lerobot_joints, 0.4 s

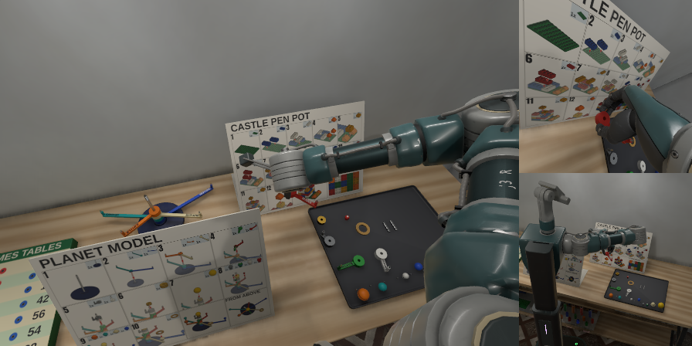R joints 87 63 -116 123 39 -84 119, 460 -279 144, -1 0 -100, 68 -74 -1, 22, tips 15 28 124, 23 64 125, 6 66 125, -10 43 56, -22 42 51. Torso joints 746. Base. Head -24 50. Camera 123 -36 703, 59 -26 -77, -41 -91 0
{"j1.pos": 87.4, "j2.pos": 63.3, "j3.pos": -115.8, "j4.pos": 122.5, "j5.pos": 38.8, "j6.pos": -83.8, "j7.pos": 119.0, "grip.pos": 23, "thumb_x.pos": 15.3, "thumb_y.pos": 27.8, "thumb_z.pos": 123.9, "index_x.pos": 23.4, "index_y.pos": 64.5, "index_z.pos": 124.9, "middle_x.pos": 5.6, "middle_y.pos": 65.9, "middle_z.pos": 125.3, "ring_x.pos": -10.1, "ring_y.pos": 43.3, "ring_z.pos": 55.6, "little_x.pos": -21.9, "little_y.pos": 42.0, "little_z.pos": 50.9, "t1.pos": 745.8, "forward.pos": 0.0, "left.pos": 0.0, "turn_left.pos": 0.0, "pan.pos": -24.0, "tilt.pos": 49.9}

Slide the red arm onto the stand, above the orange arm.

{"j1.pos": 90.8, "j2.pos": 59.7, "j3.pos": -115.4, "j4.pos": 124.2, "j5.pos": 38.7, "j6.pos": -77.7, "j7.pos": 107.0, "grip.pos": 8, "thumb_x.pos": 14.3, "thumb_y.pos": 40.8, "thumb_z.pos": 120.9, "index_x.pos": 22.6, "index_y.pos": 58.9, "index_z.pos": 123.2, "middle_x.pos": 5.7, "middle_y.pos": 58.1, "middle_z.pos": 122.4, "ring_x.pos": -10.2, "ring_y.pos": 43.6, "ring_z.pos": 55.4, "little_x.pos": -21.2, "little_y.pos": 41.3, "little_z.pos": 51.9, "t1.pos": 746.3, "forward.pos": 0.0, "left.pos": -0.1, "turn_left.pos": 0.0, "pan.pos": -24.0, "tilt.pos": 49.9}
